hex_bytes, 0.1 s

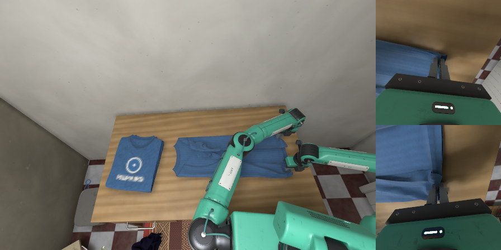R 481 1027 346, -8 100 0, 100 8 2, 7. L 484 1027 553, -7 100 0, 100 7 1, 6. Base. Camera 1049, -7 84 54, 100 8 0

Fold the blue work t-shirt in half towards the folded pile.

7FA7E678A7F58087FFFA97FD7E67867F67FA801FD8800800800
